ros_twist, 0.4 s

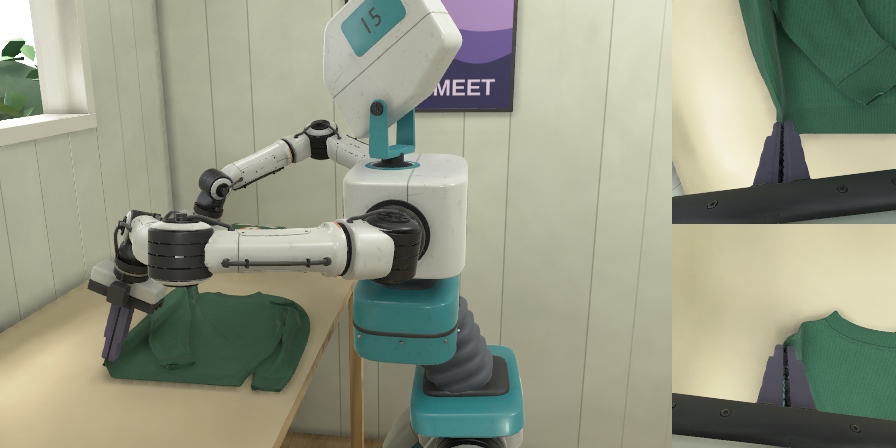R 595 -222 852, 34 -1 -94, -94 1 -34, 3. L 584 162 847, 34 0 -94, -94 0 -34, 2. Base. Camera -57 1191 1379, 19 -95 -25, -98 -19 -2

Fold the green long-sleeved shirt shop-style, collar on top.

right_twist: {linear: {x: -0.027, y: -0.005, z: 0.012}, angular: {x: -0.01, y: -0.19, z: 0.02}}
right_gripper: {position: 0.002}
left_twist: {linear: {x: -0.023, y: 0.000, z: 0.008}, angular: {x: 0.00, y: -0.19, z: 0.00}}
left_gripper: {position: 0.000}
cmd_vel: {linear: {x: 0.000, y: 0.000}, angular: {z: 0.000}}
